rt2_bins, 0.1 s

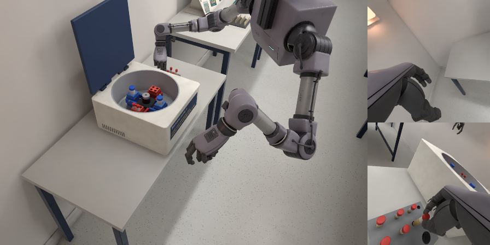R 392 -490 117, 0 0 -100, 26 97 0, 2, tips 14 33 124, 21 57 125, 5 43 68, -11 40 61, -27 38 55. L 504 400 401, 0 1 -100, -100 0 0, 62, tips 15 -8 125, 24 -85 125, 5 -85 126, -11 -40 66, -27 -38 59. Base. Camera 785 957 1183, -25 -66 -71, -95 31 4

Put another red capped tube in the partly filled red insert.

0 129 130 141 128 128 128 255 128 128 128 128 128 128 128 128 128 128 128 128 128 128 128 128 128 128 128 128 128 91 128 128 128 128 128 128 128 128 128 128 128 128 128 128 128 128 128 128
